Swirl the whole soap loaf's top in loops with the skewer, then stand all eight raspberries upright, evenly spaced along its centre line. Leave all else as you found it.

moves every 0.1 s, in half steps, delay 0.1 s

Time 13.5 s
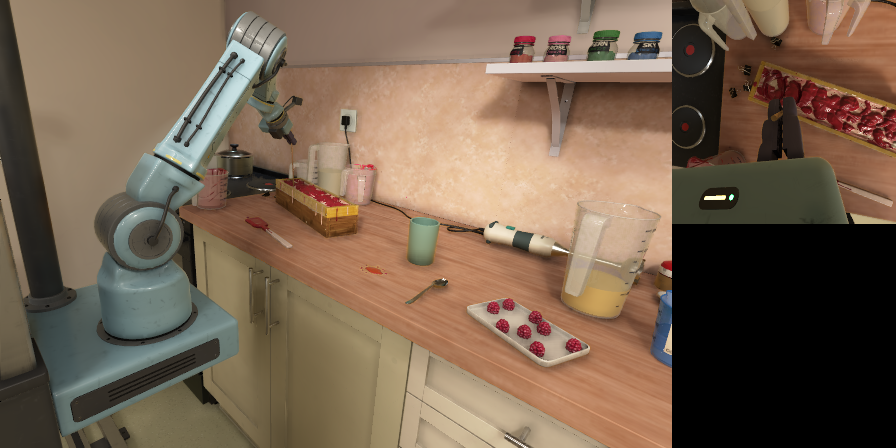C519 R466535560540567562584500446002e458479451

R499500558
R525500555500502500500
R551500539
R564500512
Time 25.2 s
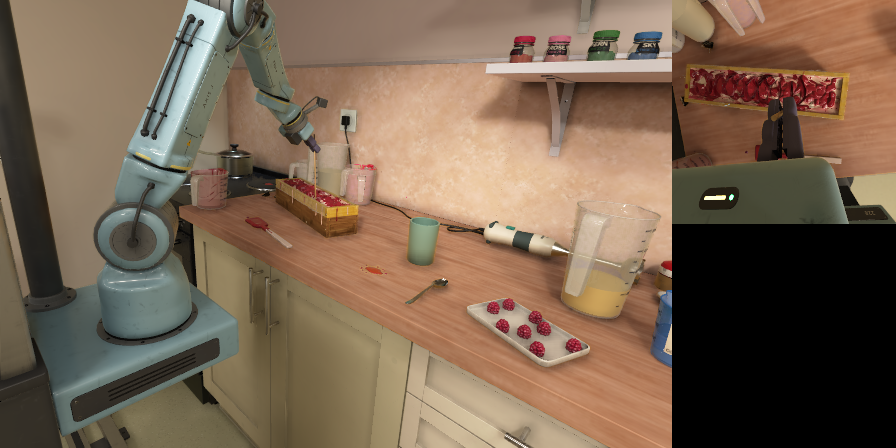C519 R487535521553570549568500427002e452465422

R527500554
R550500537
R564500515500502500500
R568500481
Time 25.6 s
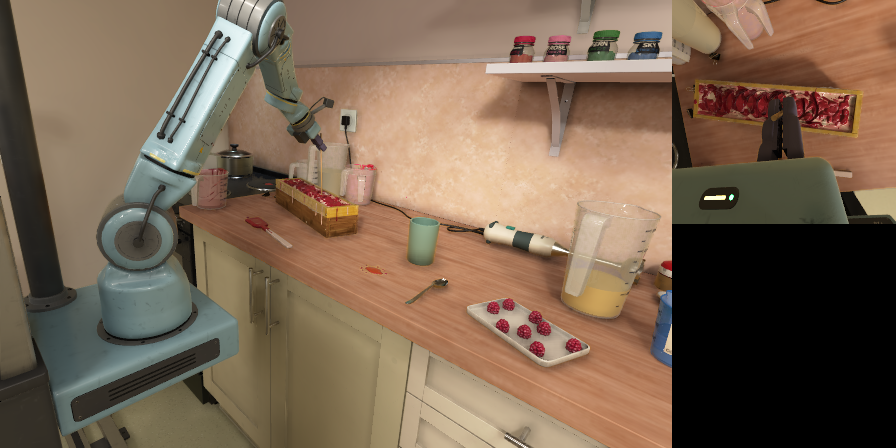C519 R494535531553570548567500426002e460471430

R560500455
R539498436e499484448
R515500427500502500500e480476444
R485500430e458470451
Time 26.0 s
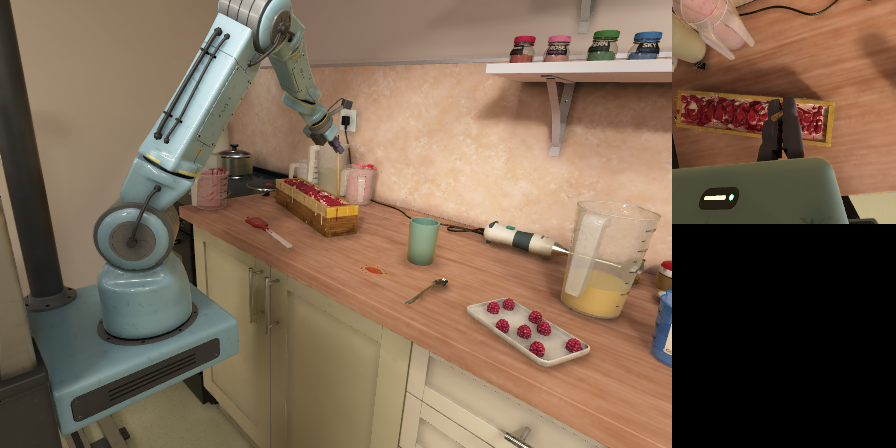C519 R505535520553570548566500425002e463470423

R460500442500502500500e444470463
R445500469e448476483
R440500494499504501500
R447500525
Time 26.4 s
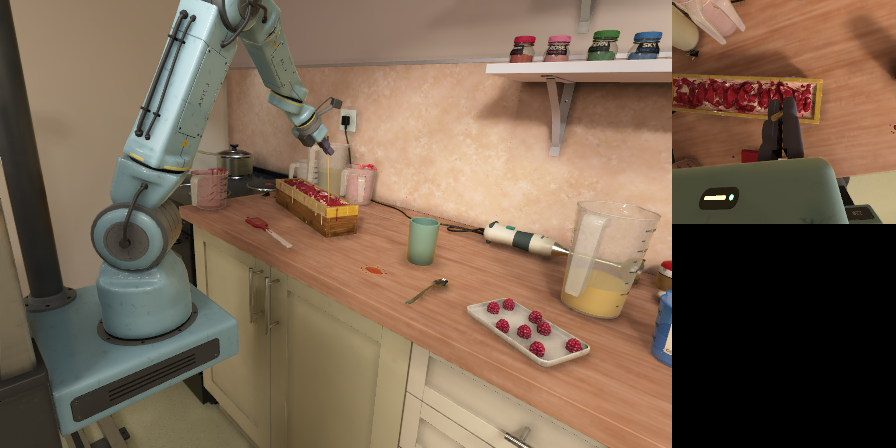C519 R496535511554570547565500424002e453464415

R465502547
R493502558500502500500
R518500557
R545500543
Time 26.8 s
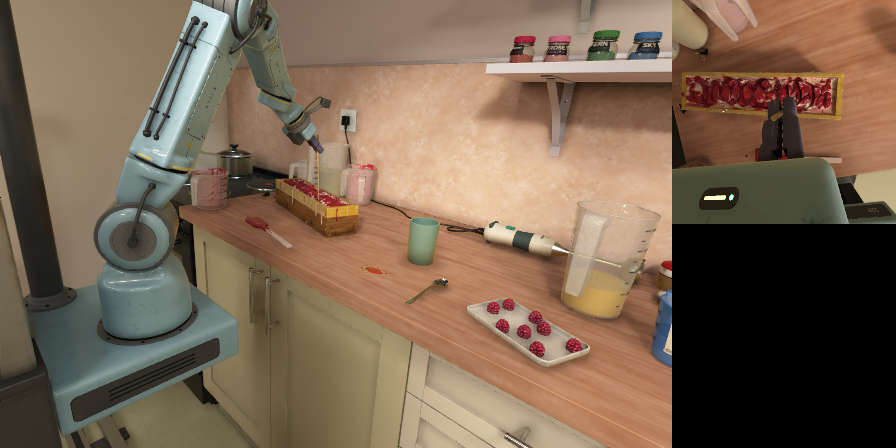C519 R491535521555570546564500423002e454466422

R562500521
R568498491500502500500e533514490
R565498464e523504469
R545500441e501490455
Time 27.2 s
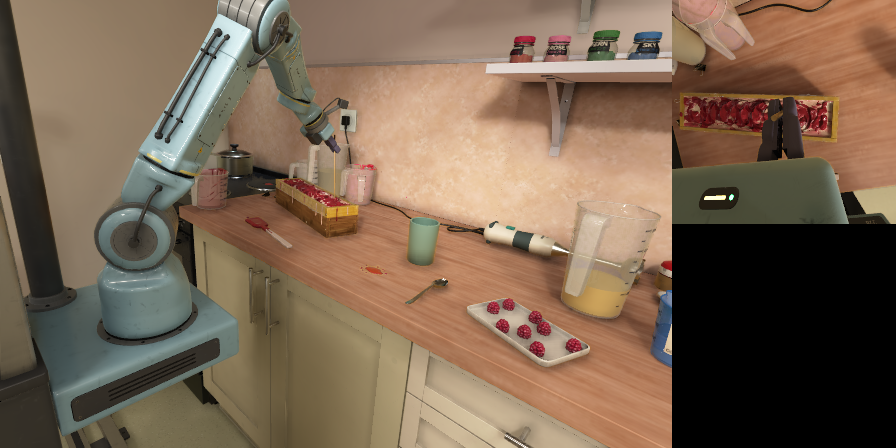C519 R504535523555570545563500422002e462470425

R522500428501502499500e478478447
R491498430
R467500441499502501500
R446500464499502501500
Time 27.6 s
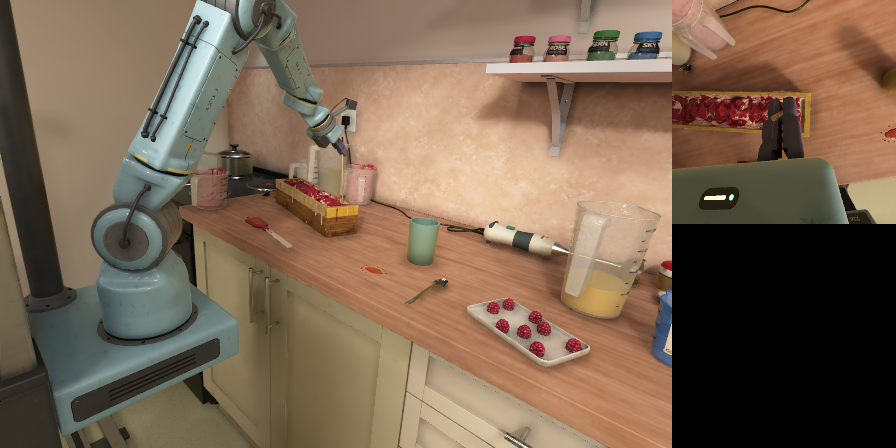C519 R506535508556570545562500422002e458466415

R440502489
R447502514500502500500
R463500531
R489500544500502500500
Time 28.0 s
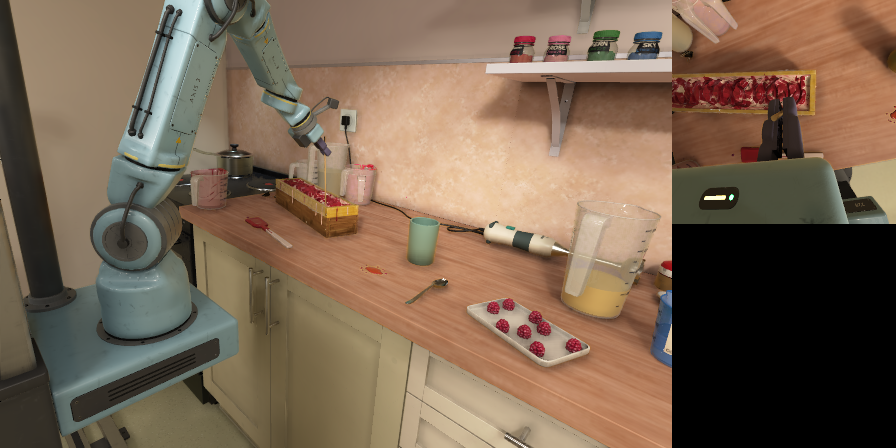C519 R494535507556570544561500421002e448462414

R516500547
R542500540500502500500
R559500524500502500500e553526516
R565500503
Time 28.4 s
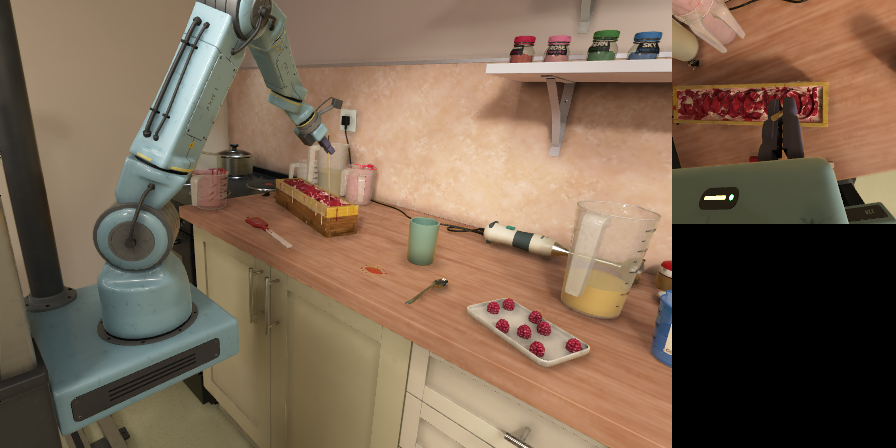C519 R500535516557570543560500420002e456466420

R561500483500502500500
R542500468
R522500458
R498498452
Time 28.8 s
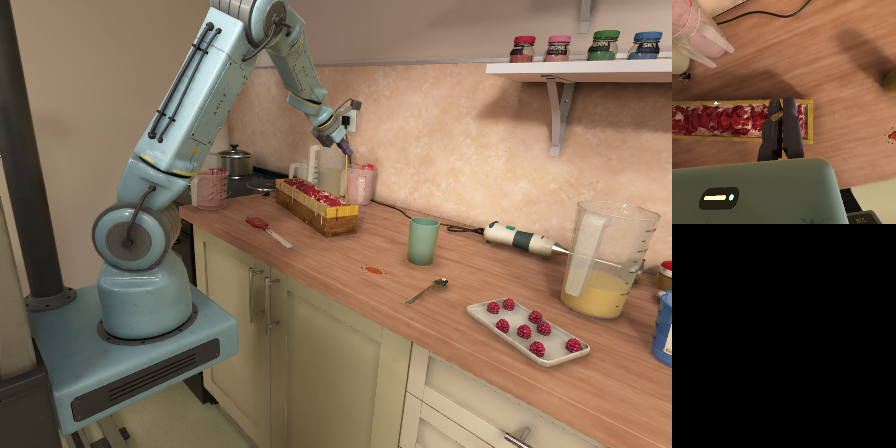C519 R511535512557570542559500419002e462469418

R477498454
R460500464
R452502473
R450502487
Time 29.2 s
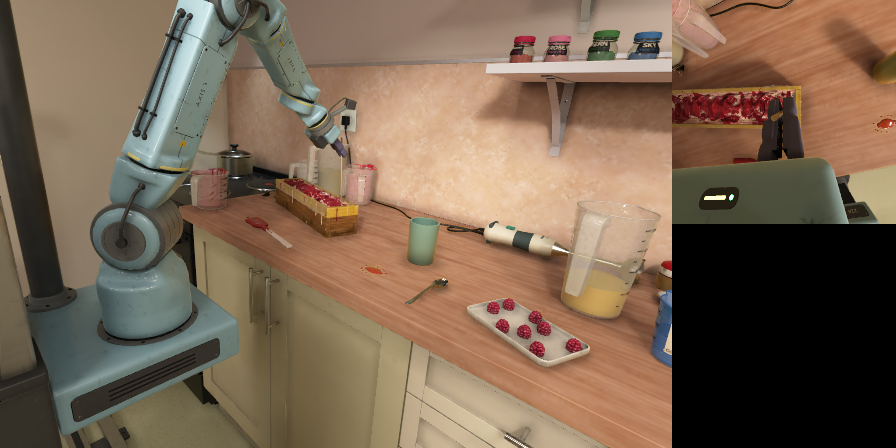C519 R505535503558570542559500420002e453464412

R452500502e475492501
R463500520
R477500528
R488502522
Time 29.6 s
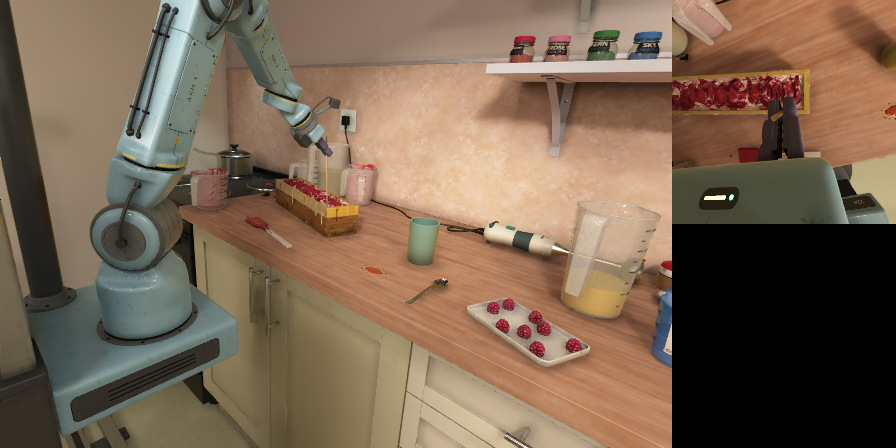C519 R496535504557570542559500419002e447462412

R496500507
hold
hold
R500482500
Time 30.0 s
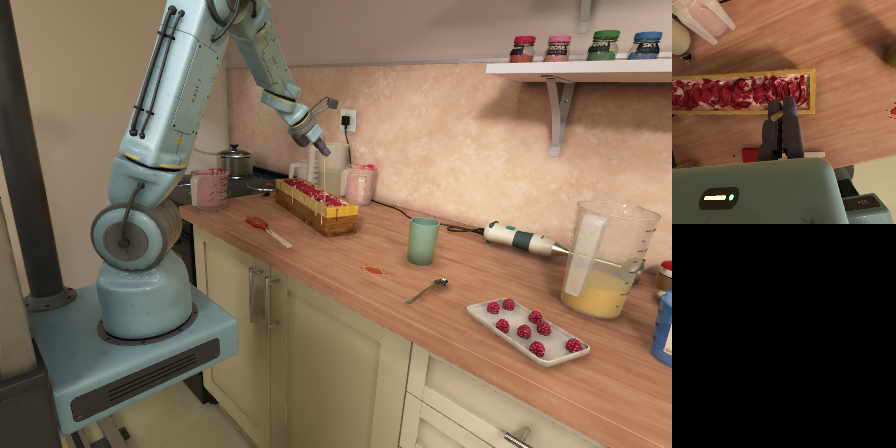C519 R495535506557570542559500419002e448462414

R503462500500502500500
R514446491499504499500
R532442480497506497500
R556460462494512495500
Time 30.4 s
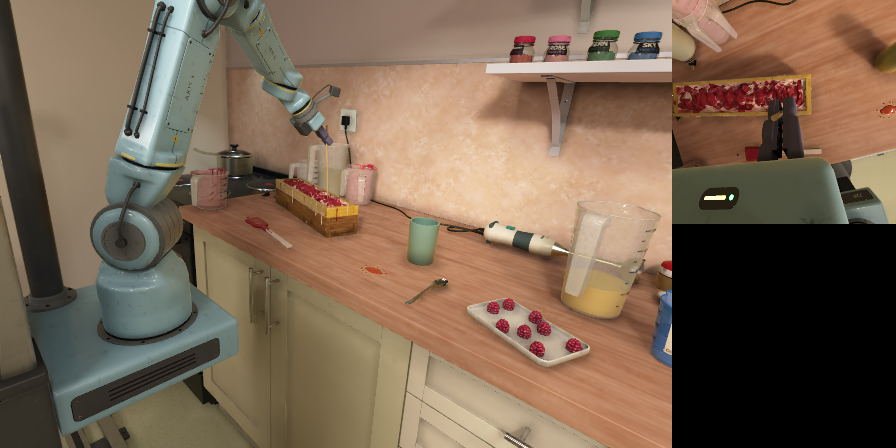C519 R497526505559570541558499418002e445461412

R577484448493516493500
R585498442494518492500e518504489
R588498439492520490500
R586500441491518492500
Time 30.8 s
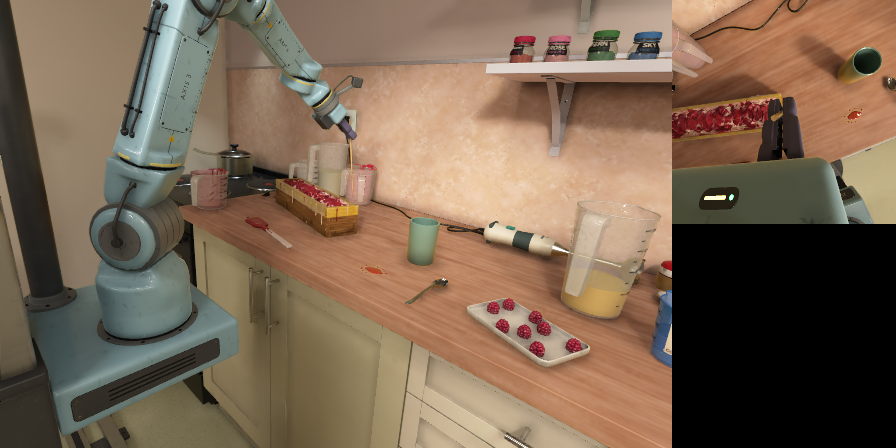C519 R514522493567569529547492412002e445461409

R585500442491518492500
R585498439492518490500
R584498441494518492500
R586498441494520492500e539514492
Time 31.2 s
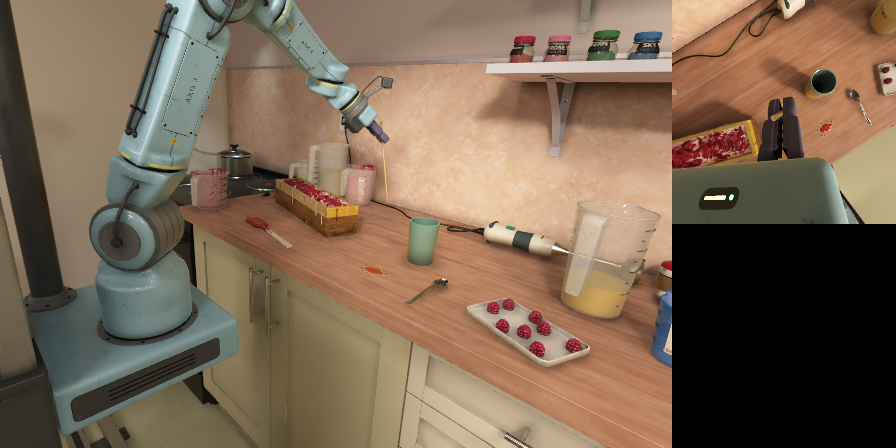C519 R533522480574566515533484407002e451462408

R579500445491518492500e541516494
R562500456493514493500
R538498473496508496500
R518498486
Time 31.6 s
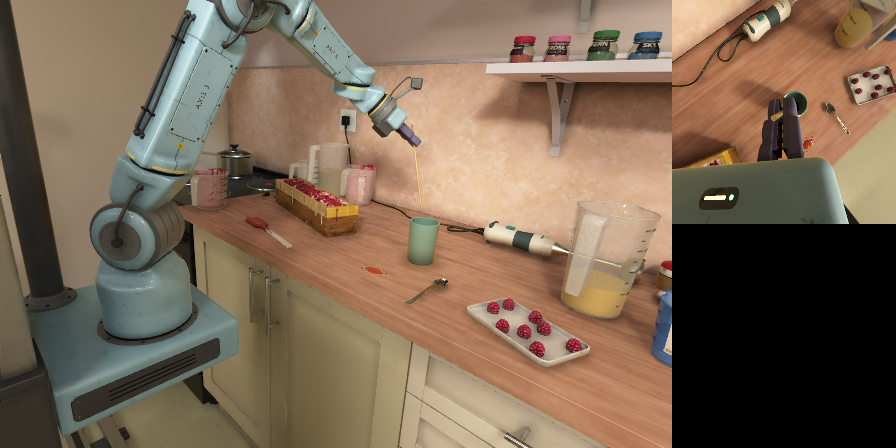C519 R548522469578562503521478405002e459466407

hold
R500500500
hold
R500502500
R497512503496496499500
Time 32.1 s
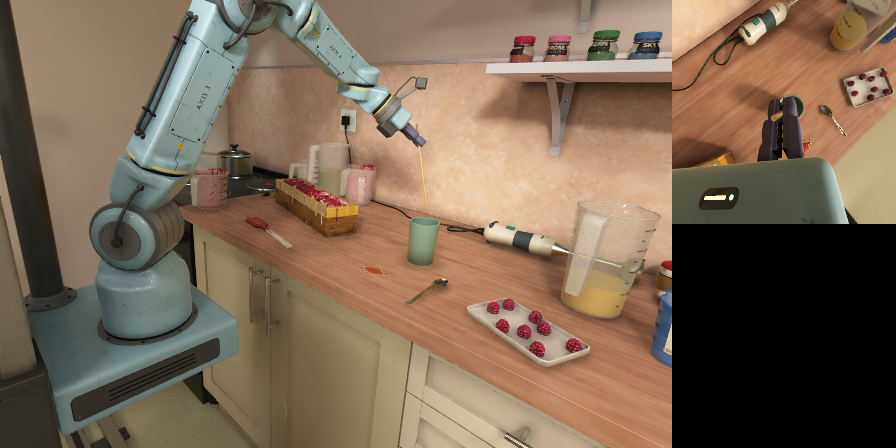C519 R550522468578562502521477405002e460466407

R497528506493490499500
R498548509486482501500
R496564510480476501500
R496572513479474500500
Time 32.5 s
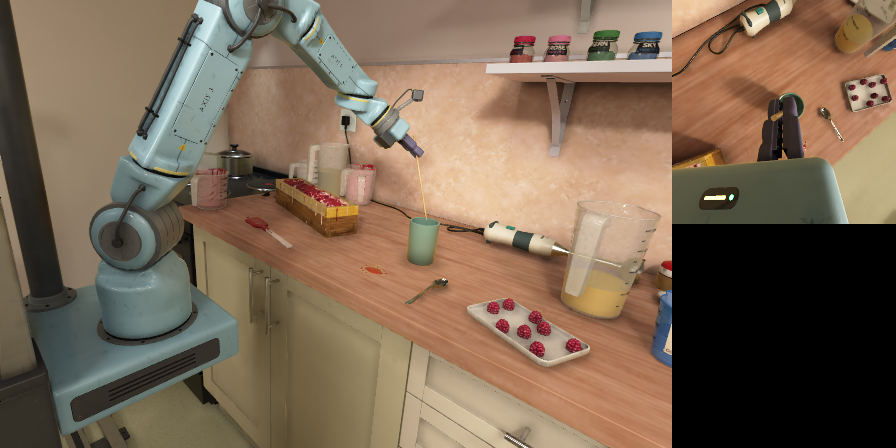C519 R549530469578562505530470409002e462467408

R498572511480474498500e534520504
R498564509483476501500e533518500
R497554503487480502500e525516499
R499546501490482502500e523514499
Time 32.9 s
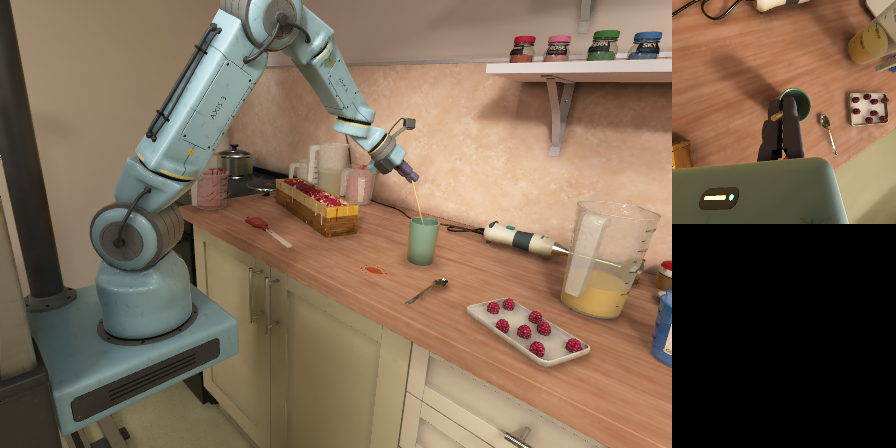C519 R549545471577563510545457422002e468471409

R500540500490484502500e521512498
R501534499493488502500
R500528500494490503500
R500516500496494502500
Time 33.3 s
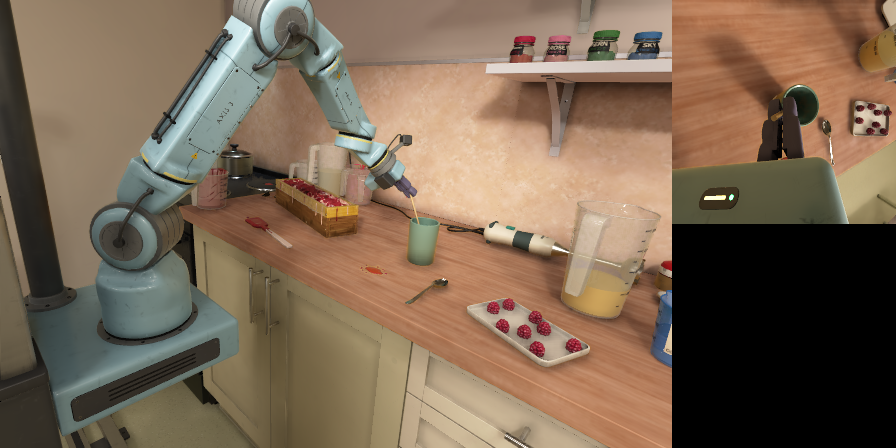C519 R549553471575565514554453430002e473473408

hold
hold
hold
R500498500500500500512
hold
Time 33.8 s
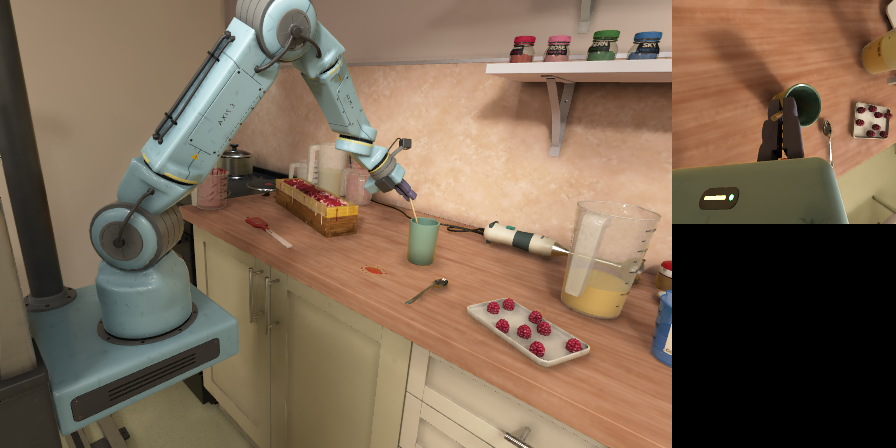C519 R549554471574565515555452432002e474474408

R500500500
hold
R499498499500500500506
R491490498
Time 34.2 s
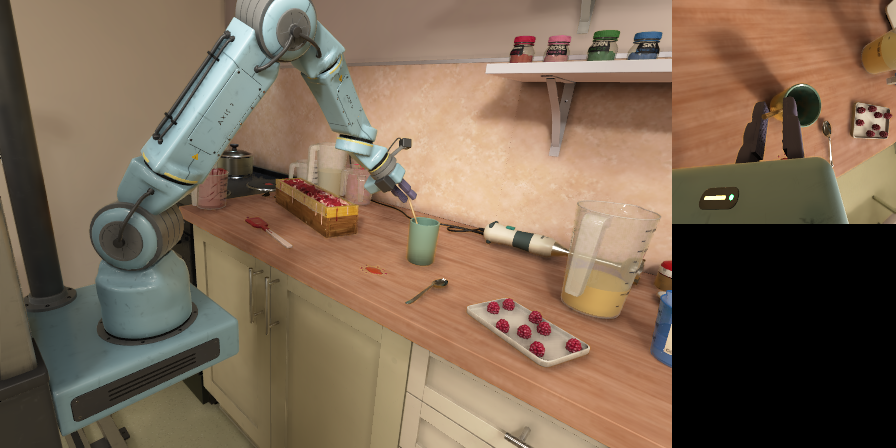C519 R549554471574565515556452432018e474474408

R484478494
R474464490
R467456486
R470462489
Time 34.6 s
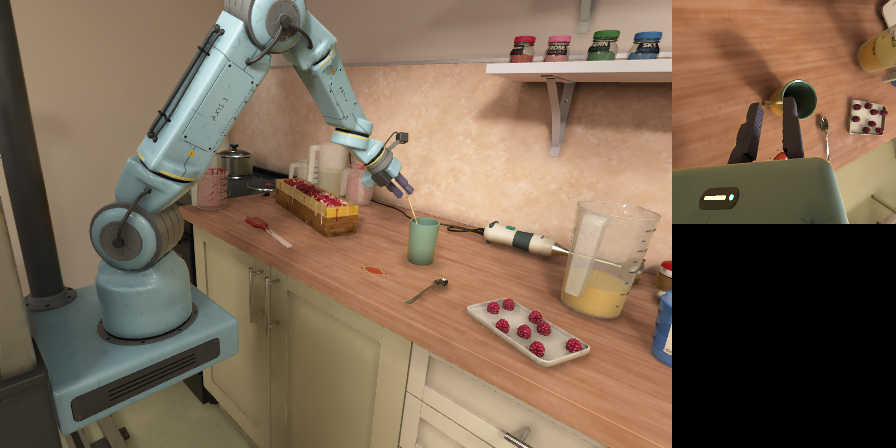C519 R546550470574565515556452432024e469471407

R480474492
R490486496
hold
hold
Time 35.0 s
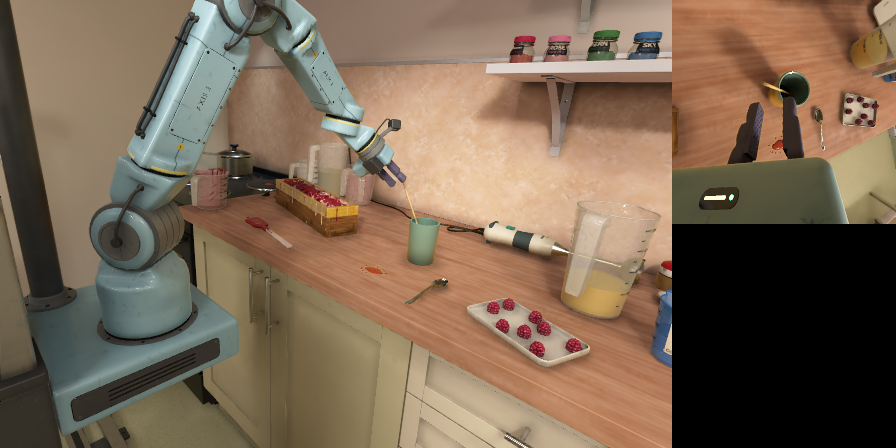C519 R541543468574565515556452432024e461466406

hold
R504504490503506500500
R510508477506512500500
R514512461510520498500
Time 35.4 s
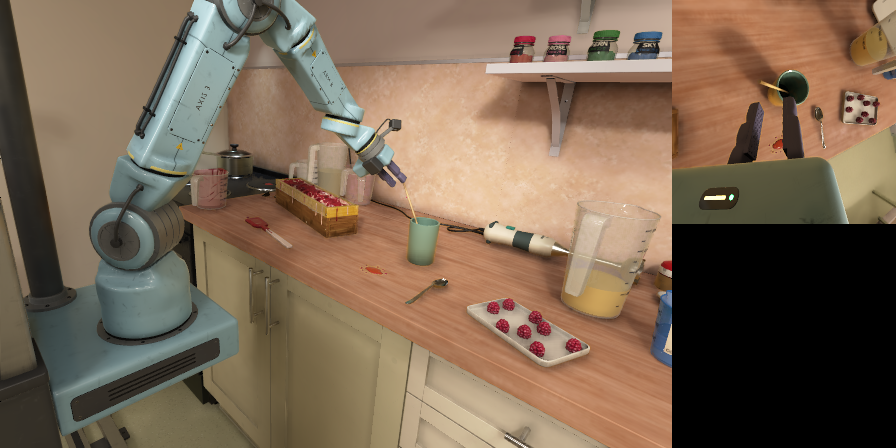C519 R541544467575565513553453429024e461466406

R517516448513526498500e508504485
R520518442513530498500e512506484
R524518441514532499500
R524518444514532499500
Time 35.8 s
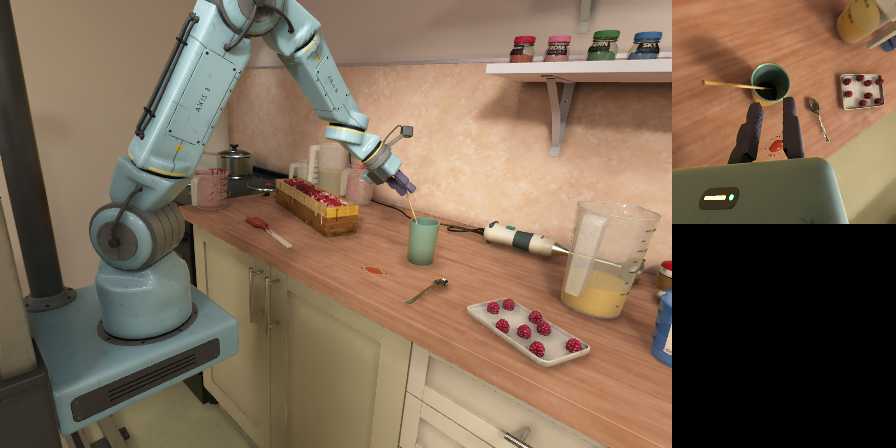C519 R545547455577563504537460416024e462467404

R524520444513532498500
R527520446513530498500
R529518448513530498500
R532518450515532498500e528516485
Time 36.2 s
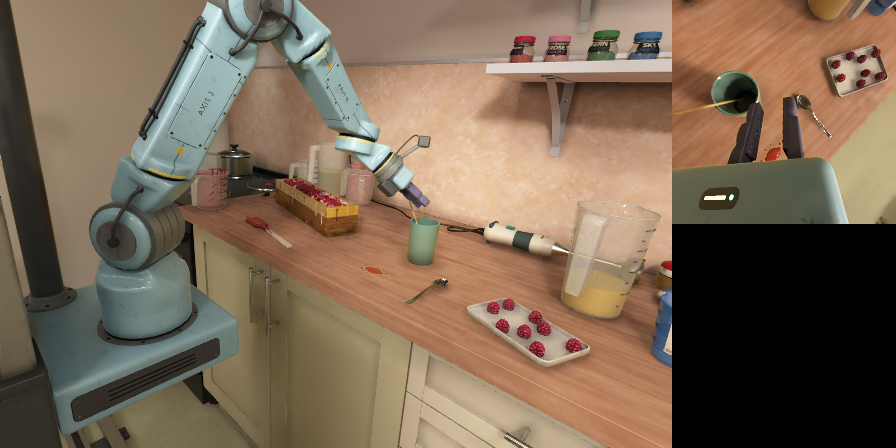C519 R551552443578563492515469406024e466469402

R533518452515530498500e532518483
R536520452513530498500e533520487
R537520453513532498500
R540520458514532499500
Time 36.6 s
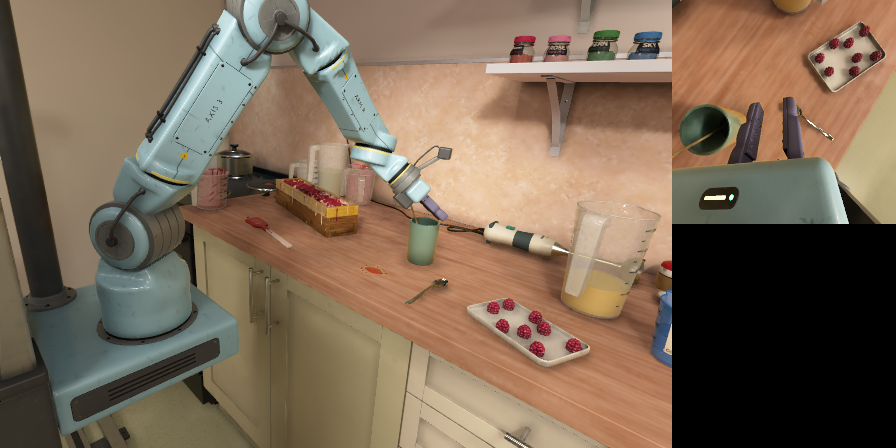C519 R559556432575563481492480402024e472473398

R542520457514530499500
R543520461513530498500
R545518462514532496500
R546518464513530498500e538534488
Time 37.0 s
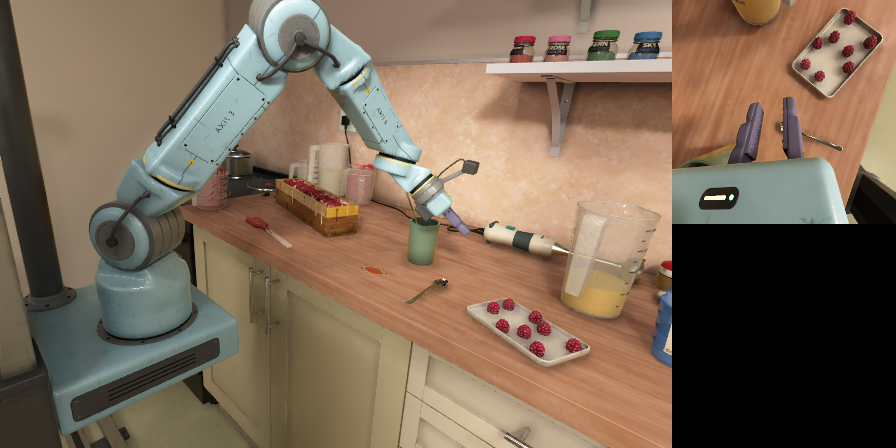C519 R568560423570565470468491406024e480478397

R544518464513528498500
R533516473510522498500
R522508485507514498500
R512502492
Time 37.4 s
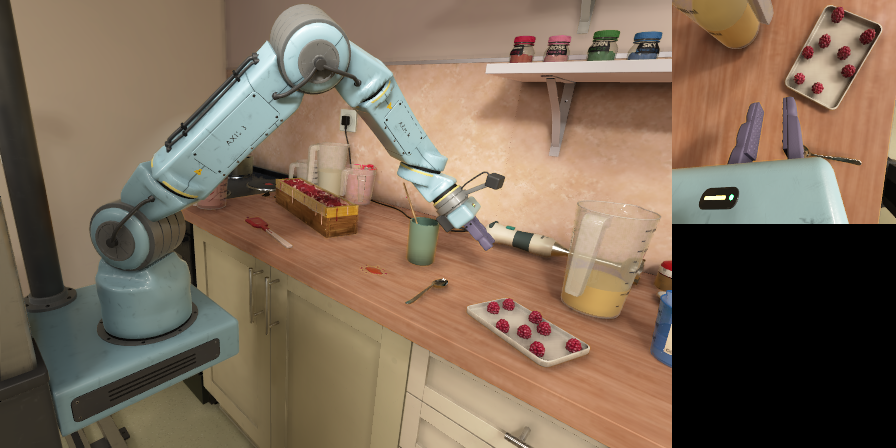C519 R576564416564567463451499413024e487485395

R503502497500502500500
hold
hold
R498508490
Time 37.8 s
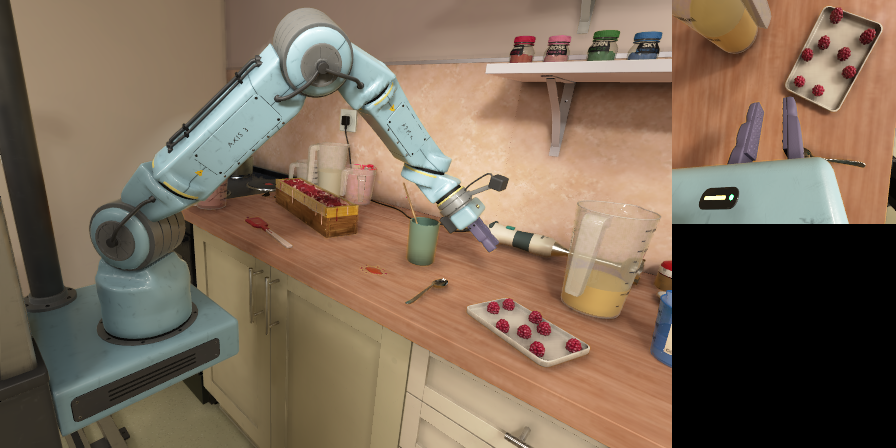C519 R577564416564567462449500414024e489486395

R495518479500498500500
R491532462
R486542450501496501500
R486548444501494501500e502510459
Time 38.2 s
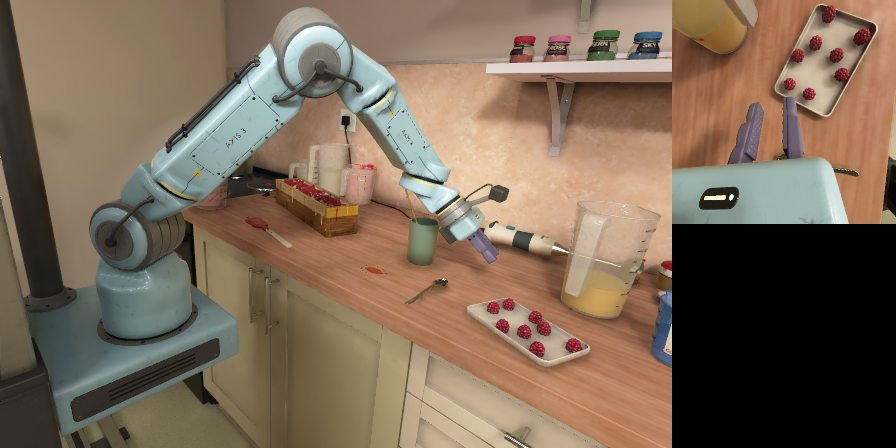C519 R576569409564567463450500413024e489487393

R486546444e505512459
R490534461500498500500
R493522475500498500500
R496512486
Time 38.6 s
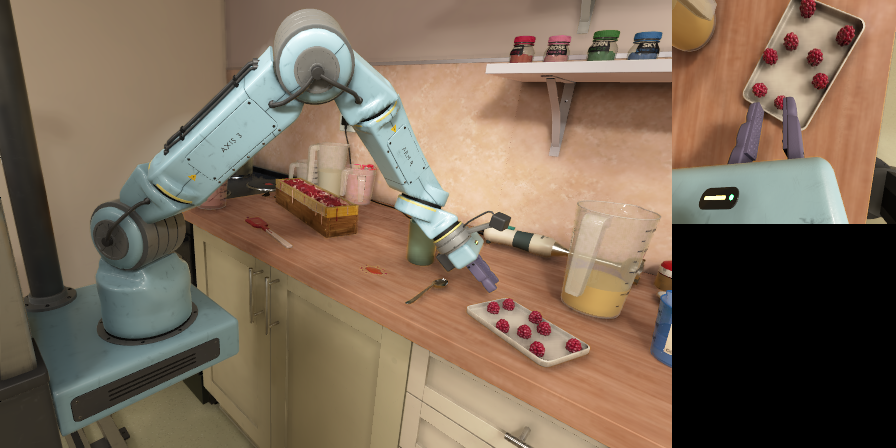C519 R573578399565567465452500412024e489489385

hold
hold
R504510501
R510520501
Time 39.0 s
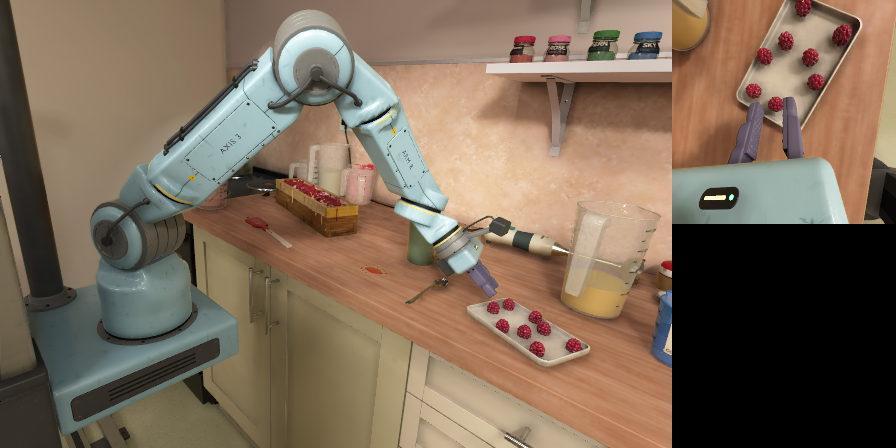C519 R573579398565567465453500412024e490489384

R514526499
R514526499
R508524500
R503518500
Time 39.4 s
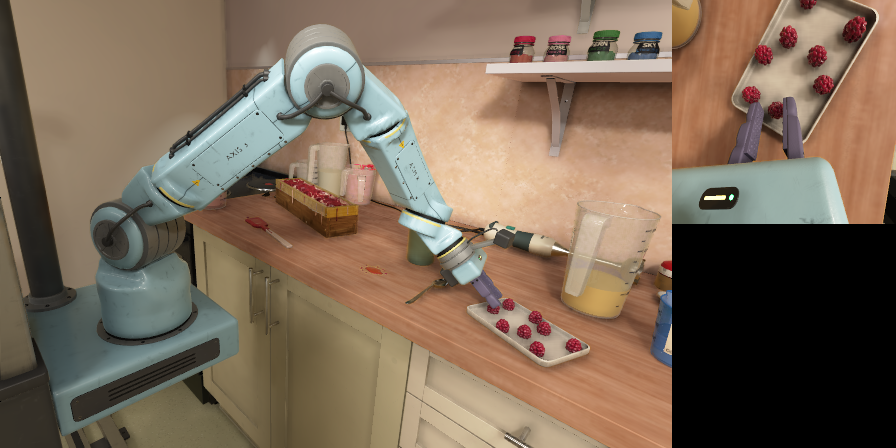C519 R576585398565568465453500412024e493493384

R499508499
R500502500
hold
R500500500500500500493
hold
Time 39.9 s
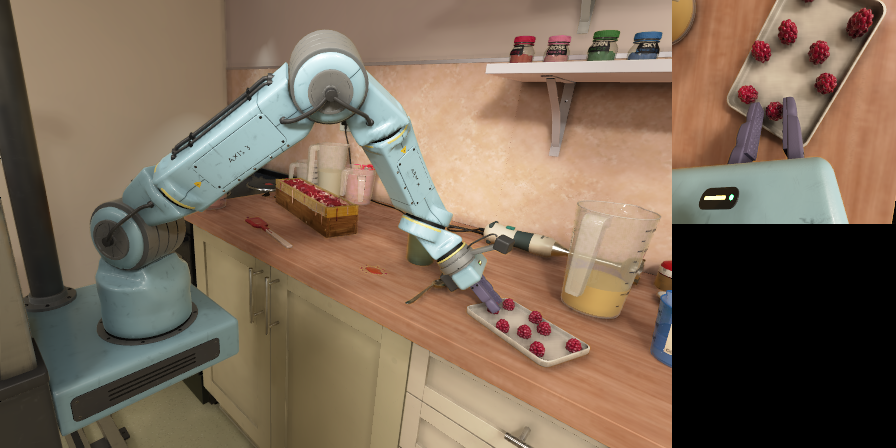C519 R576587398565568465453500412024e495495384

hold
R500500500500500500495
hold
hold
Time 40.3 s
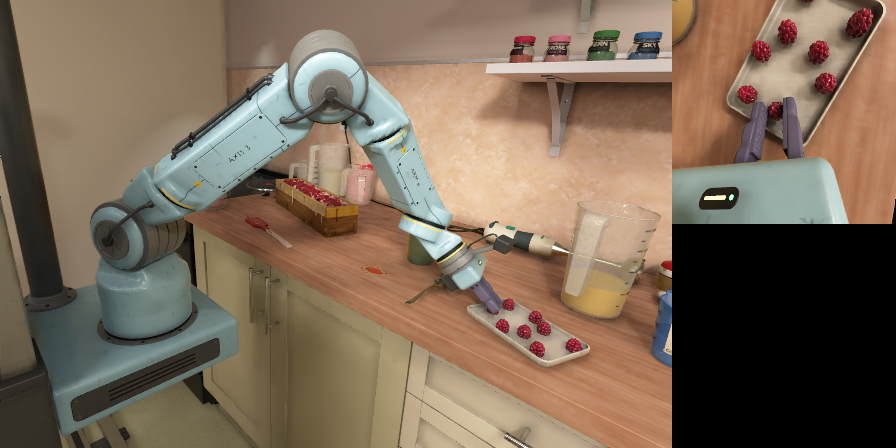C519 R576587398565568465453500412020e495495384

R500482500
R497462503e480478498
R488446516500496500500e469466501
R478442534500490500500e462458509
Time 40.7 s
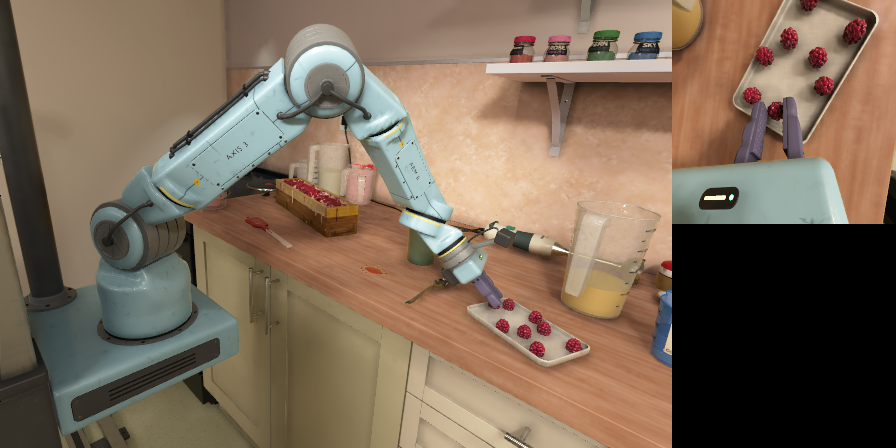C519 R576582398565567465453500412020e492492384

R459452560500484500500e461456516
R444470576500478500500e464462522
R439480585500476500500e466466526
R439480585500476500500e469470526
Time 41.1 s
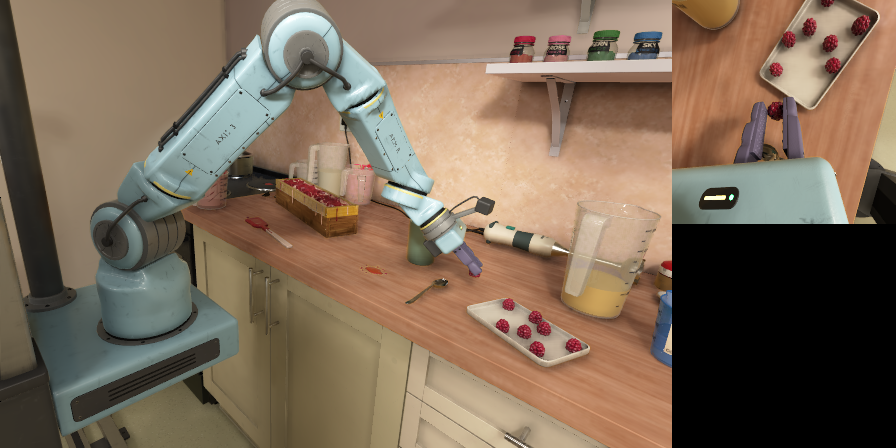C519 R567572410569567473464500407020e484483387

R440480584500476500500e471472525
R439480585500476500500e470472527
R439482585500476500500e470476527
R439482585501476501500e472478528
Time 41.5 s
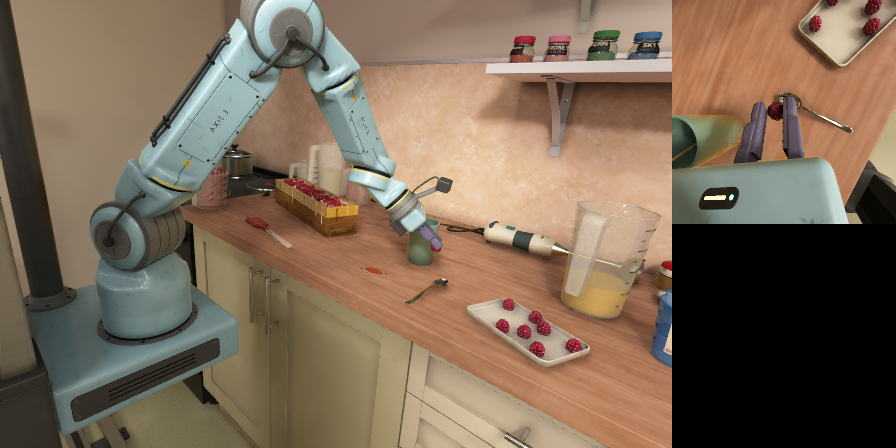C519 R554568429573567486481500402020e477477393

R439480585501476501500e473480527
R439480588500476500500e476482527
R441482589500476500500e479486529
R442484588500476500500e482488529
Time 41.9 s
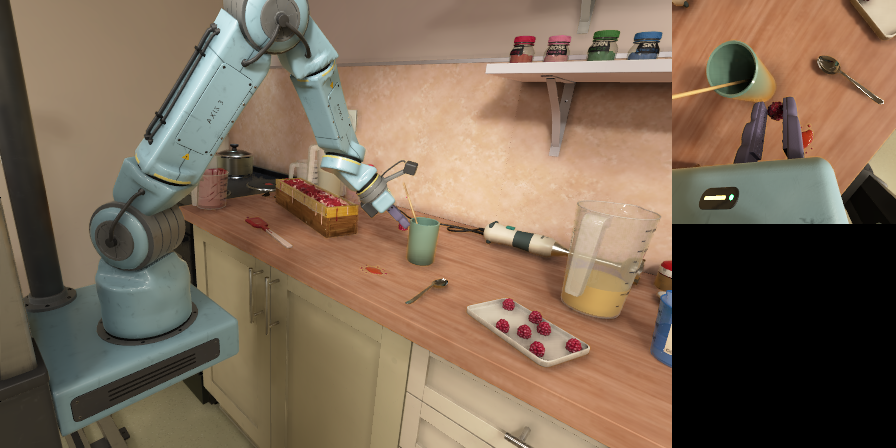C519 R540564449574567500500501400020e471472399

R442486588500476500500e486492530
R442486591500476500500e489494530
R445488590500474500500e493498531
R445488590500474500500e497500533
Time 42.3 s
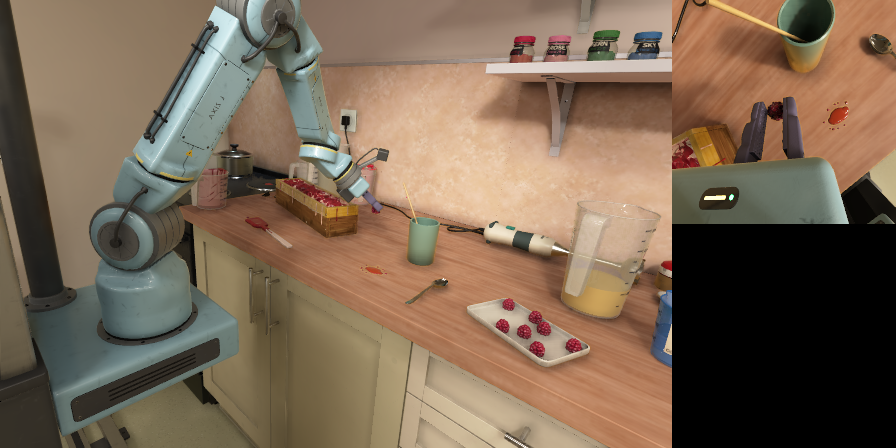C519 R527560469573567514519500402020e468470406

R446490592500476500500e500504535
R446492592500476500500e503508538
R446492595500476500500e508510539
R446492595500476500500e511512542
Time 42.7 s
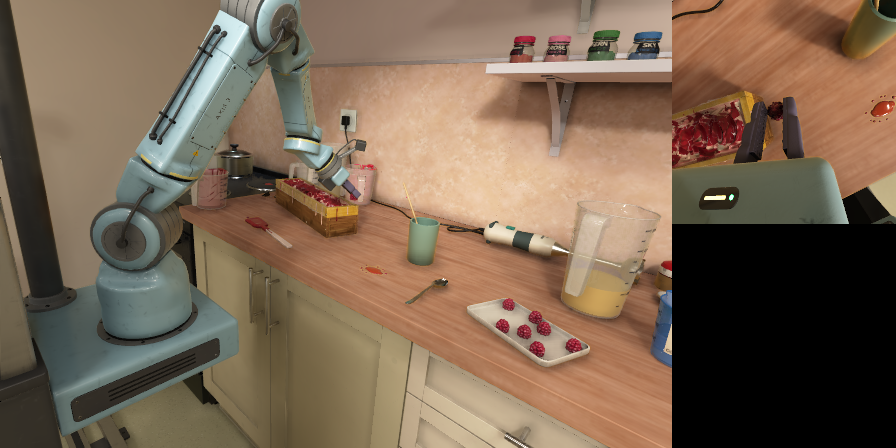C519 R515558489569567527537500407020e468471414

R449496594501476501500e512516543
R449496594503474500500e512518546
R451496596501474499500e512522549
R451498596500476500500e512526552
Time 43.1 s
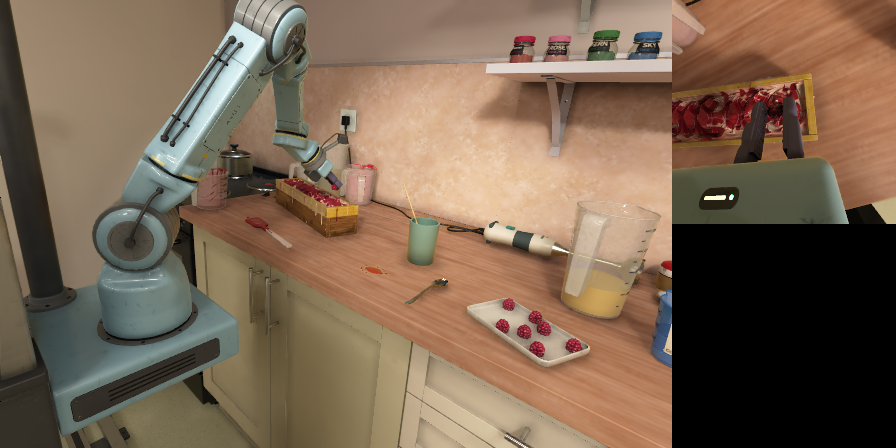C519 R503557510562567540554501416020e470474424

R454500596500476500500e513528555
R452500597500476500500e511530556
R452500597500476500500e508532559
R452500597501474499500e506534559
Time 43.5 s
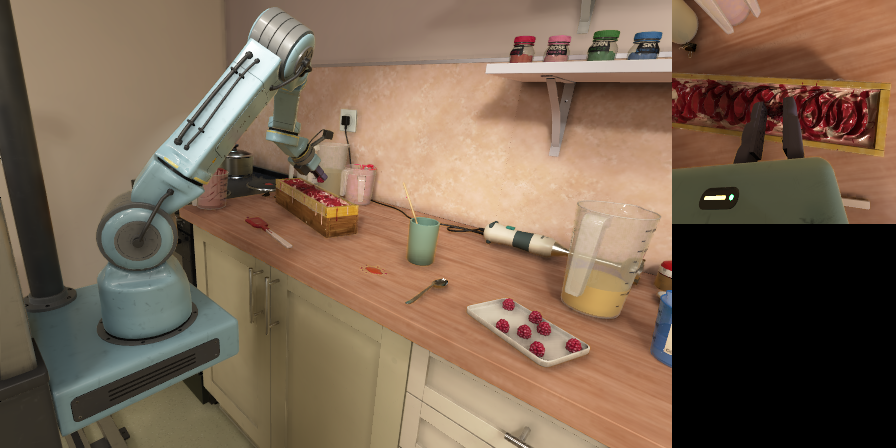C519 R493556532554567551568500427020e473481437

R454500596503474500500e503536559
R452500597501476501500e501538561
R451500599500476500500e499542564
R451502596500474500500e495546563
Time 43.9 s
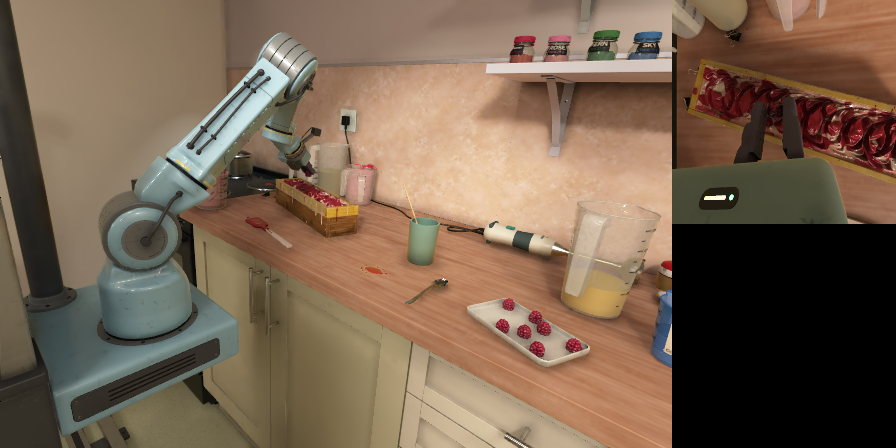C519 R482556554544567560581500441020e473489450

R451510593501474499500e492550563
R453516587503476500500e493552561
R462520566501482501500e494542548
R475518542500488500500e496532531
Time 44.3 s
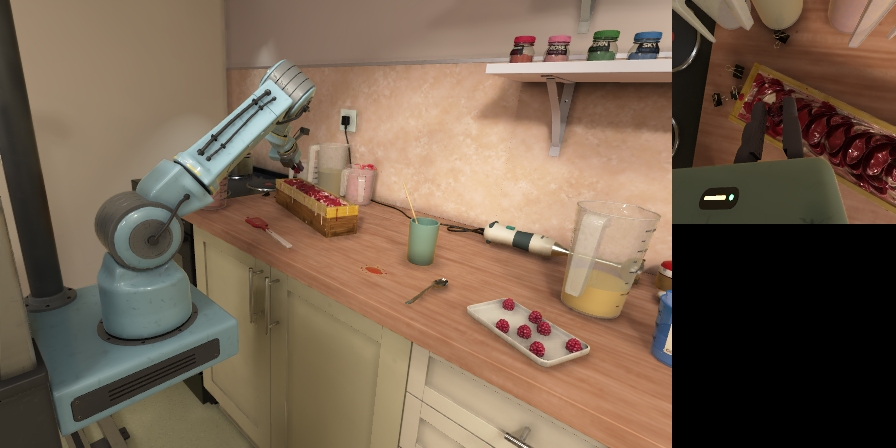C519 R471559574532567567590500457020e472499464

R488510519
hold
hold
hold
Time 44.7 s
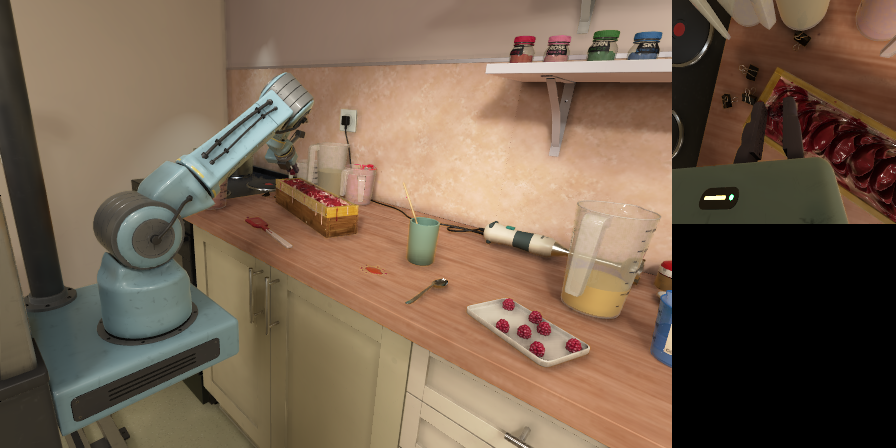C519 R468561580529567569592500462020e471504469

R501510499
R501518499
R501524499500498500500
R499526499
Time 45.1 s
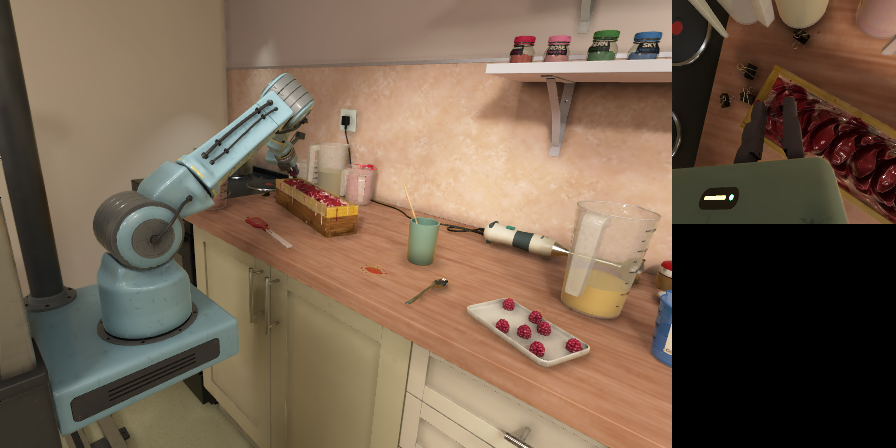C519 R468563580529567569592500462020e471504469

R501522499
R500514500
hold
R500502500500500500510
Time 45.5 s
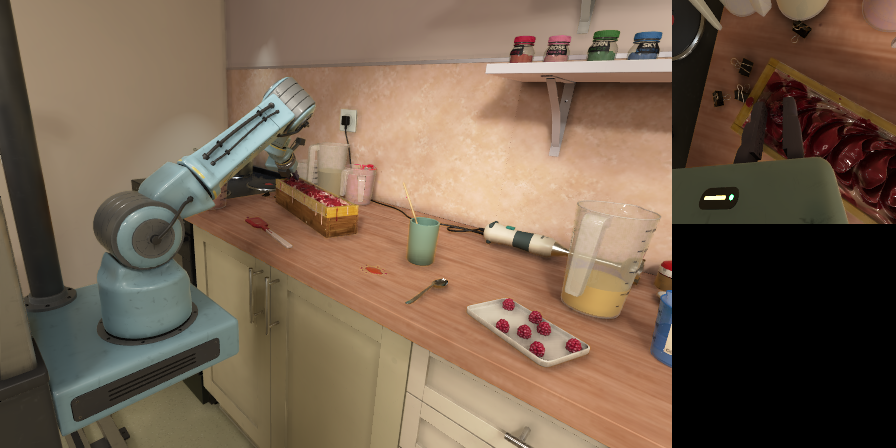C519 R468568580528567569593500463020e472506470

R500500500500500500505
hold
hold
hold
